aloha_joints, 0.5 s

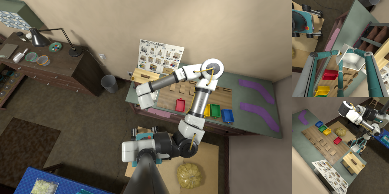R joints 121 27 -108 133 -89 81 -54, 362 -65 173, 27 -13 -95, 88 -37 30, 31, tips 0 -16 200, 22 13 200, -21 13 199. Torso joints 330. Base. Camera 96 -9 1031, 35 -3 -94, -9 -100 0
[2.116, 0.465, -1.879, 2.322, -1.550, 1.418, -0.935, 0.18, 0.000, -0.016, 0.200, 0.022, 0.013, 0.200, -0.021, 0.013, 0.199, 0.330, 0.000, 0.000, 0.000]

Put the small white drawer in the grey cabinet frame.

[1.891, 0.288, -2.023, 2.131, -1.805, 1.309, -0.867, 0.10, 0.000, -0.003, 0.196, 0.021, 0.004, 0.199, -0.020, 0.004, 0.198, 0.329, 0.000, 0.000, 0.000]
